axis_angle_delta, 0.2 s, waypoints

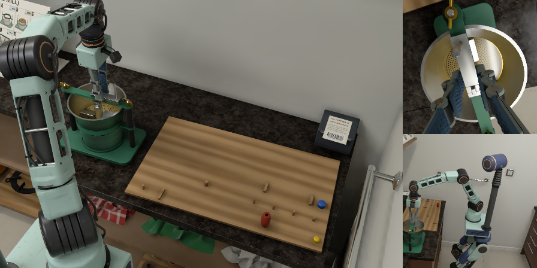R 520 216 1042, 2 1 -100, -100 -4 -2, 21. Base. Camera -432 -477 2013, 66 25 -71, 38 -92 2

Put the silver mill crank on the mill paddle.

position: 0.0 0.0 0.0; rotation: -0.73 -0.68 -0.09 0.1; gripper: 0.0
base: 0.0 0.0 0.0
